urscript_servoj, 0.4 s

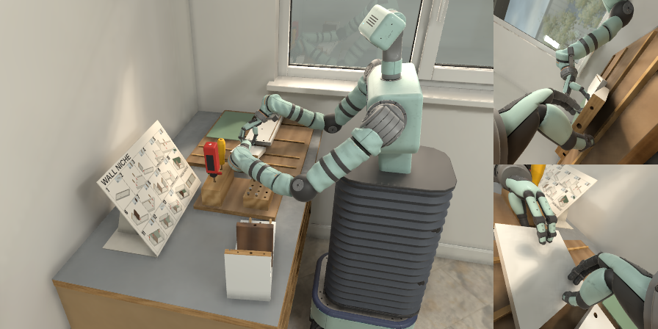R joints 35 13 -5 91 60 -87 23, 571 -121 52, 0 26 -96, 91 40 11, 20, tips 11 23 104, 20 55 105, 6 56 105. L joints 46 24 -32 71 121 -58 -68, 556 -7 66, 24 -57 -79, 0 81 -59, 48, tips 12 -9 104, 20 -69 105, 6 -70 106. Torso joints 242. Base. Camera 172 1399 912, 22 -82 -52, -97 -25 -2
servoj([0.6108, 0.2291, -0.0849, 1.5911, 1.0433, -1.5263, 0.4093]) # right
rq_move(192) # right
set_thumb([0.011, 0.023, 0.104]) # right
set_index([0.020, 0.055, 0.105]) # right
set_middle([0.006, 0.056, 0.105]) # right
servoj([0.8095, 0.4136, -0.5630, 1.2385, 2.1128, -1.0114, -1.1788]) # left
rq_move(104) # left
set_thumb([0.012, -0.009, 0.104]) # left
set_index([0.020, -0.069, 0.105]) # left
set_middle([0.006, -0.070, 0.106]) # left
set_torso([0.242])
set_base([0.000, 0.000, 0.0000])

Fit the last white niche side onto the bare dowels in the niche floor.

servoj([0.6094, 0.2269, -0.0868, 1.5841, 1.0374, -1.5182, 0.4038]) # right
rq_move(190) # right
set_thumb([0.014, 0.023, 0.104]) # right
set_index([0.019, 0.056, 0.105]) # right
servoj([0.8164, 0.3983, -0.5653, 1.2206, 2.1051, -1.0051, -1.1866]) # left
rq_move(117) # left
set_thumb([0.012, -0.013, 0.104]) # left
set_index([0.020, -0.066, 0.105]) # left
set_middle([0.006, -0.067, 0.106]) # left
set_base([0.000, 0.000, 0.0001])
